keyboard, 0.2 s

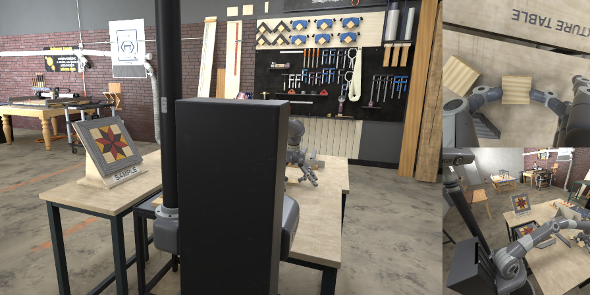R 378 522 1421, 8 99 12, 97 -5 -25, 47, tips 0 -37 159, 30 113 166, 0 34 161, -30 111 168. Base. Camera 543, 0 24 97, 100 -1 0

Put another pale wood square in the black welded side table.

> r4 s1 x15 index 0 -5 3
